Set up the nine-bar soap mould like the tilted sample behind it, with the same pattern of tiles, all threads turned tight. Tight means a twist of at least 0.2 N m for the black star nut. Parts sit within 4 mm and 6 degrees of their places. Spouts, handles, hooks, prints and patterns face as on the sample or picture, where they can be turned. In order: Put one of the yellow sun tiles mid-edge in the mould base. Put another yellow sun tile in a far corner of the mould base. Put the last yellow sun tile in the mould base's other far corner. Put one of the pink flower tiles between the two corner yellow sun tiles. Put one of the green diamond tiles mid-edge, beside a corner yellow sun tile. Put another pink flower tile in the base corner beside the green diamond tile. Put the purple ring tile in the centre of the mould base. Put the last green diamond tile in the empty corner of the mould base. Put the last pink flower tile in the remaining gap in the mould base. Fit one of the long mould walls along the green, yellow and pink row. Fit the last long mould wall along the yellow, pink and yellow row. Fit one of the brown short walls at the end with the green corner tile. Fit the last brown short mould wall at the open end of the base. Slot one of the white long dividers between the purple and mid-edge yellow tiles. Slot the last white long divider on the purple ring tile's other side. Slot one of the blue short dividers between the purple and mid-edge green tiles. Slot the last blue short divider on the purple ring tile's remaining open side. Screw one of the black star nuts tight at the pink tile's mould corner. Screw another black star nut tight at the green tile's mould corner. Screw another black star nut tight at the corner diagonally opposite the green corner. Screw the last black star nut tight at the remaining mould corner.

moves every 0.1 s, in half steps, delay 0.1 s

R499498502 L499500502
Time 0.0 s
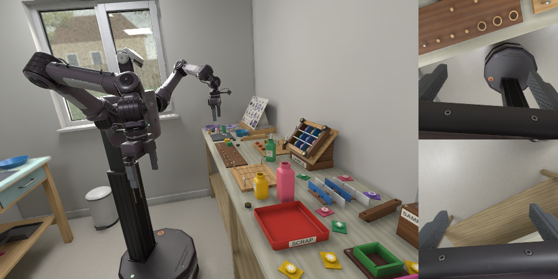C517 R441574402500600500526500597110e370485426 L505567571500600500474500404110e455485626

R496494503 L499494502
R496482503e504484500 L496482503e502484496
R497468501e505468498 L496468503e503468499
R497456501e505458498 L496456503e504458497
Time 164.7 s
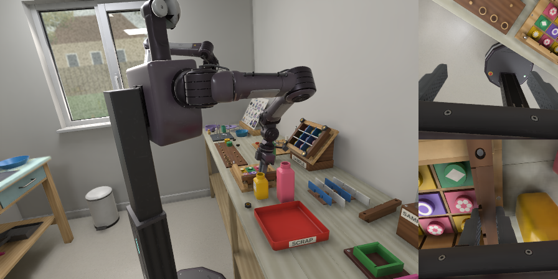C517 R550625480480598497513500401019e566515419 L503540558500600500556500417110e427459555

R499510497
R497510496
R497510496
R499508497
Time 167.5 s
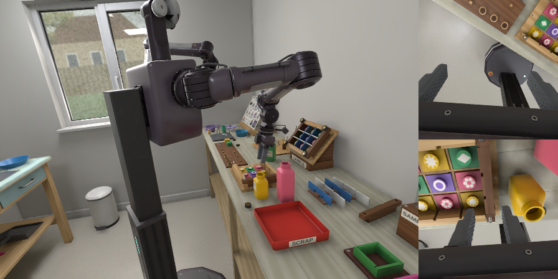C517 R550602479480598498513500401036e567504413 L503540558500600500556500417110e427459555

hold
hold
hold
hold
B500500507
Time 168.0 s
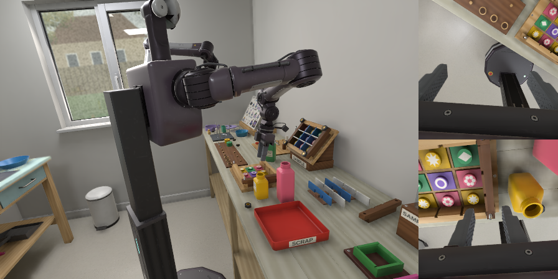C517 R550601479480598497513500401036e567503413 L503540558500600500556500417110e428459555

B500500520
B499500535
B499500547
B499500557
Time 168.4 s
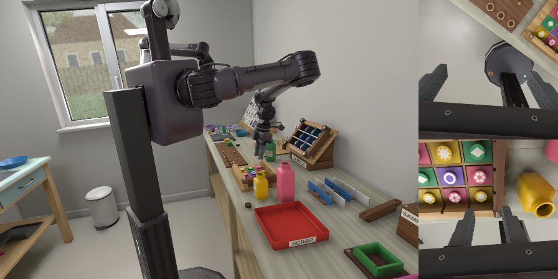C517 R548601487480598496521500402036e568503420 L494539562500600500562500421110e421459554

B499500565
B498500570
B498500572
B499500572
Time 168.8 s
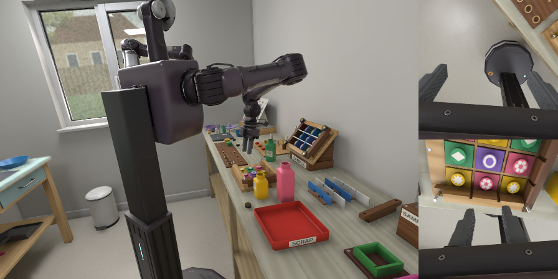C517 R536601506482598492540500408036e570503443 L468540569500600500576500435110e400459547

B499500569
B499500562
B499500553
B499500543
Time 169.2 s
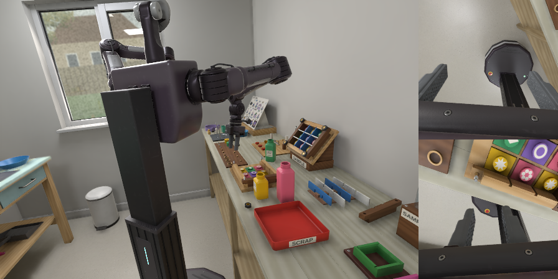C517 R521601522484598488558500418036e567503469 L442540570500600500588500452110e379459534

B499500530
B500500516
hold
hold
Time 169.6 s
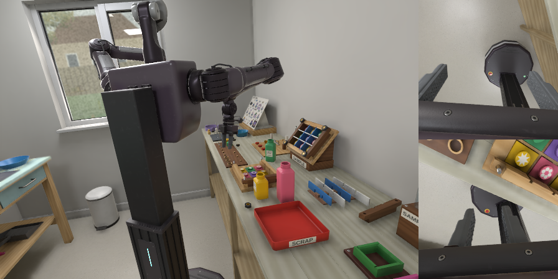C517 R514601528485598487564500423036e564503480 L432540569500600500591500459110e370459527

hold
hold
hold
hold
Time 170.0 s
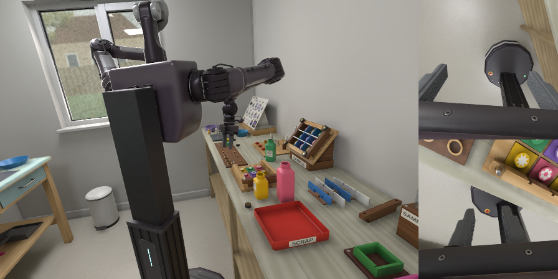C517 R515601528485598487564500423036e564503480 L433540569500600500591500459110e370459527

R511514492500504500500
R529530483500512500500
R559534467501526498500
R586526453502540496500
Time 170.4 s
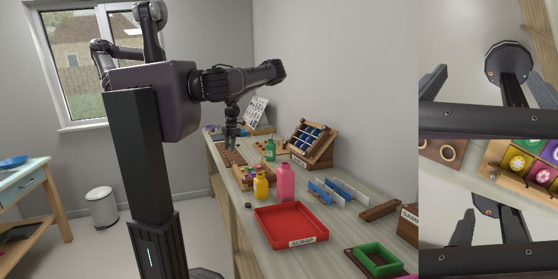C517 R519605526484598488559500419036e565505478 L432540570500600500591500459110e370459527

R603514442504552497500
R607506437502560496500
R607502433500566496500e534502387
R605500434500570496500e522498388
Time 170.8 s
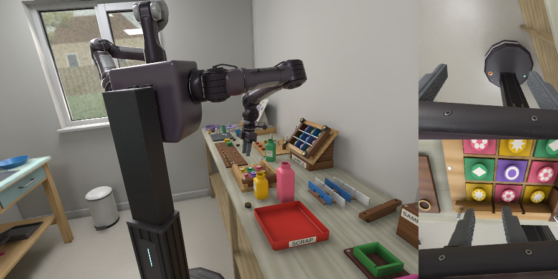C517 R541608513483599496521500402036e576508456 L433539569500600500591500459110e370459527

R602498435500574496500
R598500433500576496500
R595498431498576495500
R591498429496576496500
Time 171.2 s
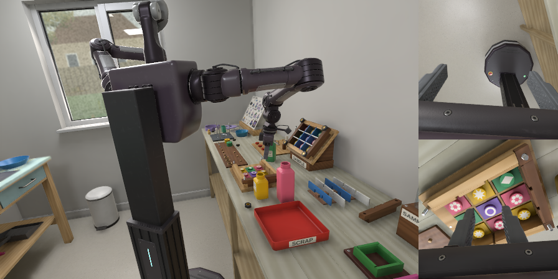C517 R564608499487599505465500406036e579509430 L433539569500600500591500459110e370459527

R587500429497576496500
R585500428497576496500
R581498427496576496500
R580498426496576496500
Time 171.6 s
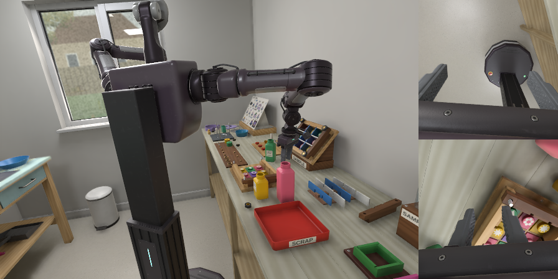C517 R584608483493599509419500442036e575511411 L433539569500600500591500459110e370459527

R579498423495576497500
R578498420494576499500
R576498419494576499500e485506472
R576498415496578500500e485508477
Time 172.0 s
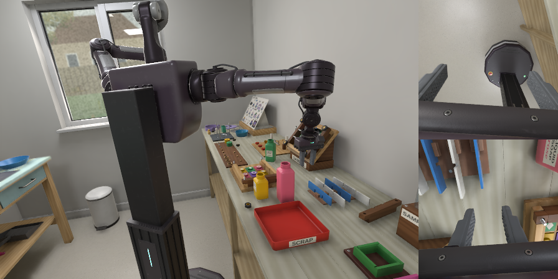C517 R601608466499600507400499496036e571511401 L433539569500600500591500459110e370459527

R576498411496576500500e487508480
R573498407496576500500
R571500402496574500500
R574498401496570500500
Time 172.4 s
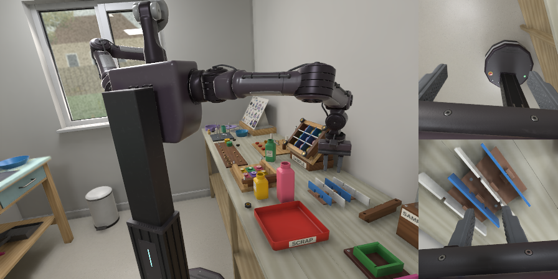C517 R619608446501600504415499553036e568513396 L433539569500600500591500459110e370459527

R571500397496566503500
R567504397496562503500
R562512403497552501500
R553520412497542501500
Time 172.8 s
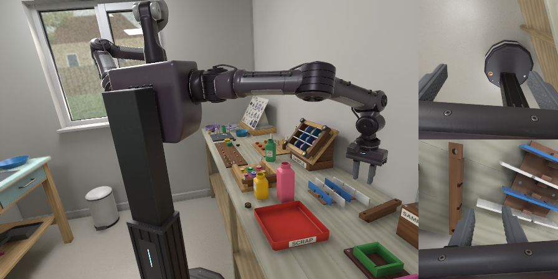C517 R634610424500600501450499587036e569512398 L433539569500600500591500459110e370459527

R535524439498528499500
R518524469499512497500
R504516487500504500500
hold
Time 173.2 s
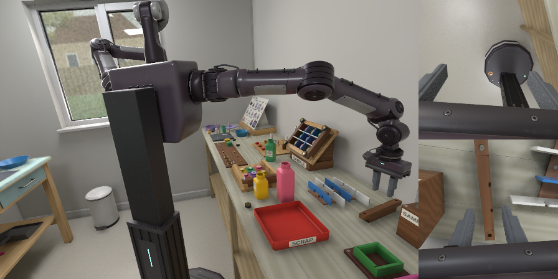C517 R642615413500600500466500594036e573512406 L433539569500600500591500459110e370459527

hold
hold
hold
hold
R495498502
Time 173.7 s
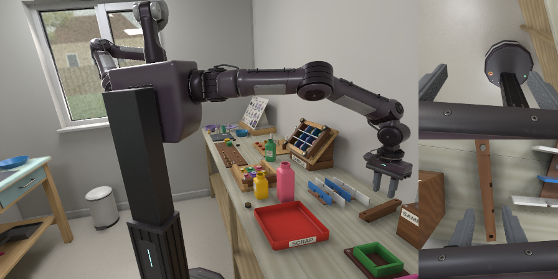C517 R642616413499600500466500594036e574513407 L433539569500600500591500459110e370459527

R492498503
hold
hold
hold
R500516496499500497500
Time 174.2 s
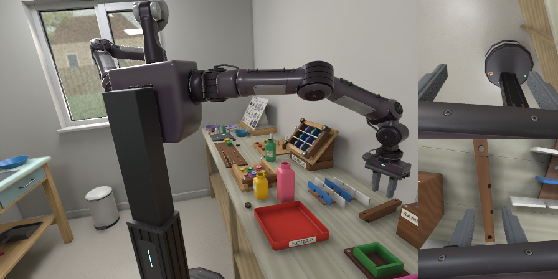C517 R641616413499600500466500594036e574512407 L433539569500600500591500459110e370459527

R501538494
R498558495
R497566496
R495556497
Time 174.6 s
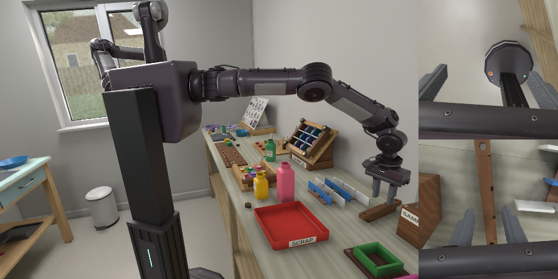C517 R642624412500600500466500594036e575514411 L433539569500600500591500459110e370459527

R495536497e503528517
R496516498
hold
hold
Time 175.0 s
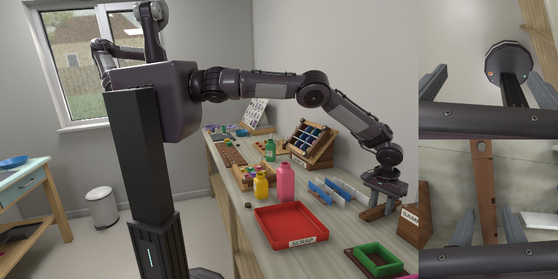C517 R641633412500600500466500594036e576519415 L433539569500600500591500459110e370459527

hold
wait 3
R498496499
hold
hold
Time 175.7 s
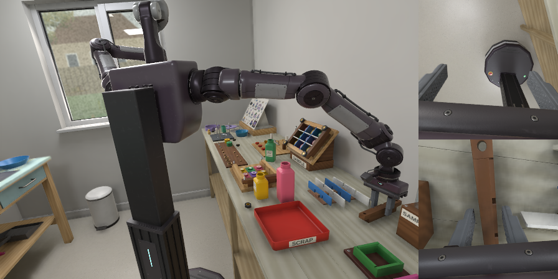C517 R641633412500600500466500594036e576519415 L433539569500600500591500459110e370459527

hold
R498498499500500500473
hold
hold
hold
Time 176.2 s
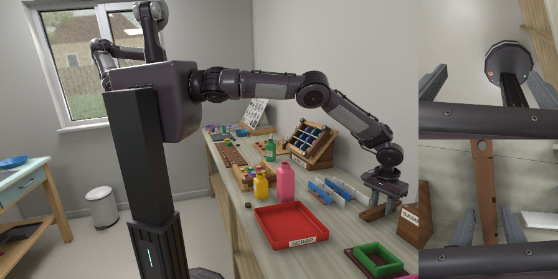C517 R642633412500600500466500594028e576519415 L433539569500600500591500459110e370459527

hold
hold
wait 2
R496474498
R495448502
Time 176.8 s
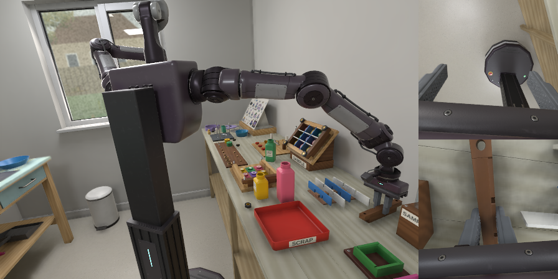C517 R641633412500600500466500594019e576519415 L433539569500600500591500459110e370459527

R484424514501494498500
R468412533500486500500
R446420558501470503500
R429440579501456503500
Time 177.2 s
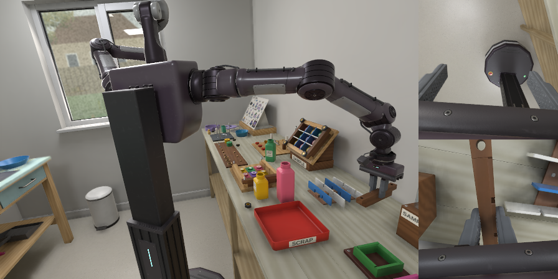C517 R637616417501600500459500591019e573512404 L433539569500600500591500459110e370459527

R421466590500446500500
R419484596500438500500
R418494598499432502500
R418498598499430502500
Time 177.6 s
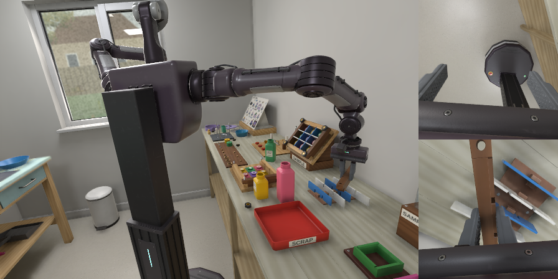C517 R621610437501600500425501566019e568509395 L433539569500600500591500459110e370459527

R419500596502426501500
R420498594502424501500
R419498591500424500500
R421498590500424500500
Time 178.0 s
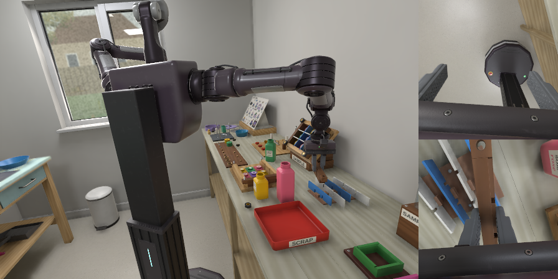C517 R603610458500600500401500515019e570509399 L433539569500600500591500459110e370459527

R422498589502424501500
R424498589502424501500
R422498589500424500500
R421498590500424500500e526510582
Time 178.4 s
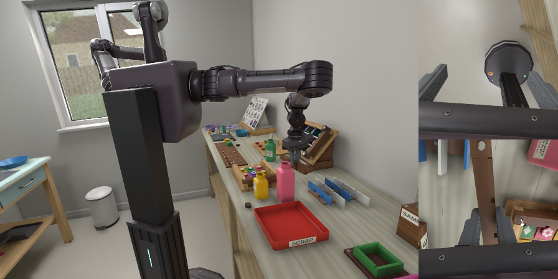C517 R587610478500600501410500457019e574511409 L433539569500600500591500459110e370459527

R420498592500424500500e521506593
R421496595500426500500e515506604
R418498593500428500500
R419498596502430501500
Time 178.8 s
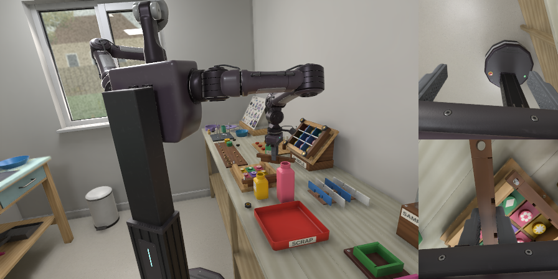C517 R570610499500600500448500415019e579513428 L433540569500600500591500459110e370459527

R419498596502434501500
R418500593502438501500
R423502587500446500500e472506609
R432506578500458500500e466500604
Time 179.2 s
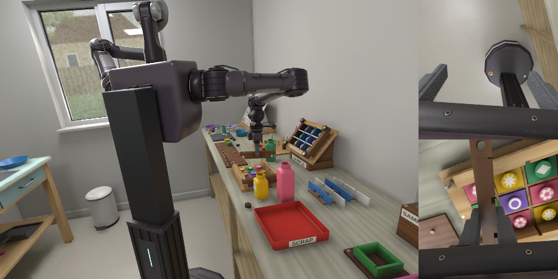C517 R552611520499600500495500400019e577515452 L433539569500600500591500459110e370459527

R453512555502472501500e472508569
R475516528502486501500e481514538
R489512508e490504520
R498504499e496504507
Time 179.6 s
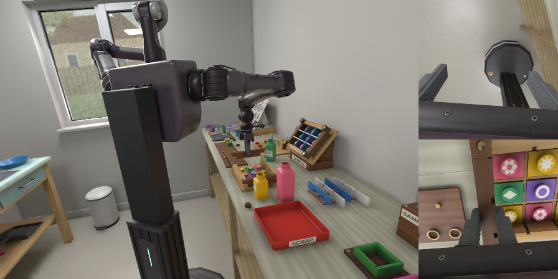C517 R543613531499600500513500401019e571517467 L432540570500600500591500459110e370459527

Re498504504
hold
R499498497501498498500
R497500496
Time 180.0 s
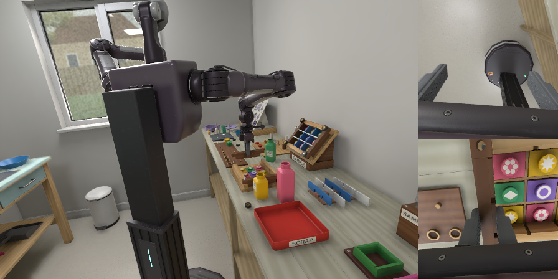C517 R543614531499600500513500401019e571517468 L432539569500600500591500459110e370459527

R498504495
R499506493
R500508496
R499510497
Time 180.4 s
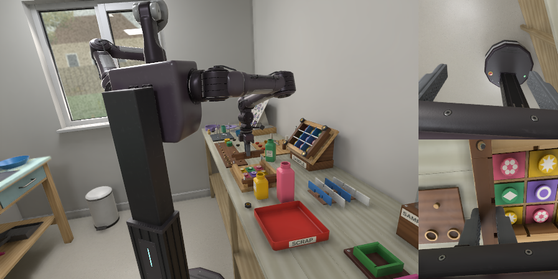C517 R543615530500600501514501401019e571517467 L432540569500600500591500459110e370459527

R499510497
R499510497
R499508497
R499508497
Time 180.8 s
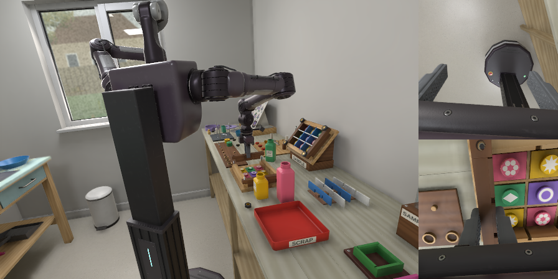C517 R543618530500600500514501401019e571519468 L432540569500600500591500459110e370459527

R499510497
R499510497
R498508499
R498508499
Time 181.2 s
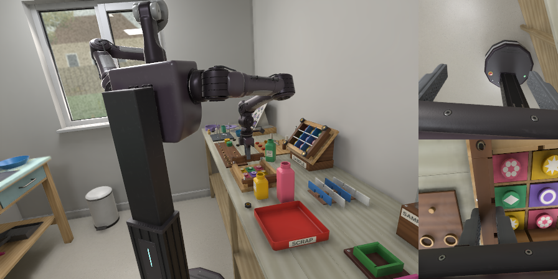C517 R543620530500600500514500401019e571520468 L432540569500600500591500459110e370459527

R499510497
R501510498
R501508498
R499508497
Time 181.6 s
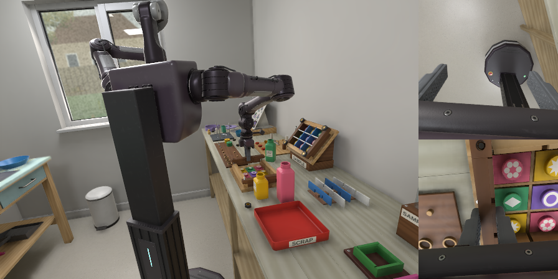C517 R543622530500600501514501401019e570521468 L432540569500600500591500459110e370459527

R499508497
R499510497
R498510499
R498508499
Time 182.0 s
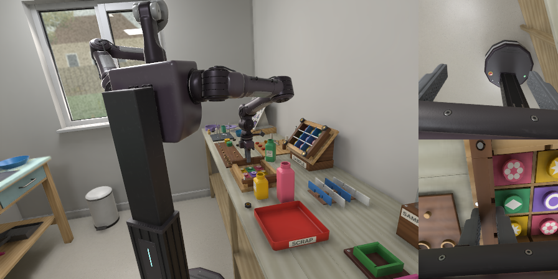C517 R543625530500600500514500401019e570522469 L432540569500600500591500459110e370459527

R500508500
R498510499
R499510497
R499508497
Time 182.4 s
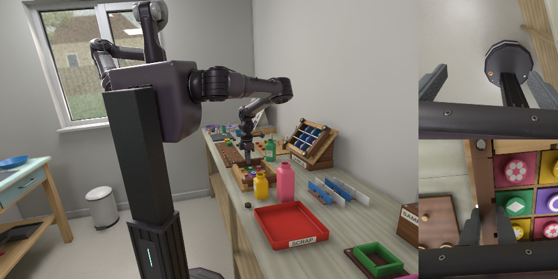C517 R543627530500600500514501401019e569523469 L432540569500600500591500459110e370459527

R501508498
hold
R499502497
hold
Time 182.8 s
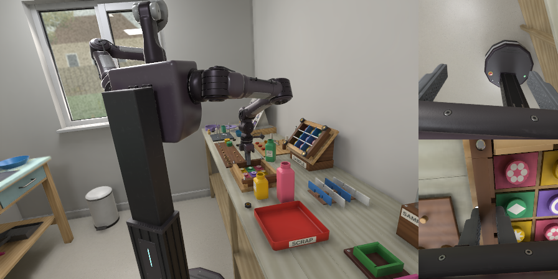C517 R543628530500600501514501401019e569524470 L432539569500600500591500459110e370459527

hold
R499500497500500500516
R499498497
hold
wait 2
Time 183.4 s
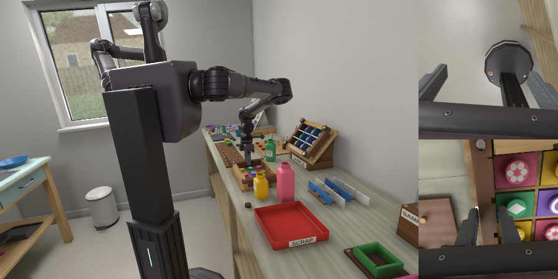C517 R543629530500600500514500401033e569524470 L432540569500600500591500459110e370459527

hold
hold
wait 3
R501500498
hold
